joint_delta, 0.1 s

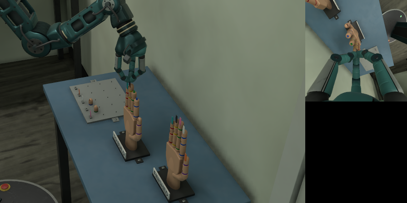R joints -13 26 103 -20 -93 -155, 543 68 279, 1 1 -100, -94 34 -1, 0, tips 0 -5 151, 7 4 151, -5 3 151. Torso joints 811. Base. Camera 905 -1133 1088, -19 79 -58, 96 27 5

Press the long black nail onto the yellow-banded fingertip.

R500498495500507503561t500539465i456475445m541476446 B500500500
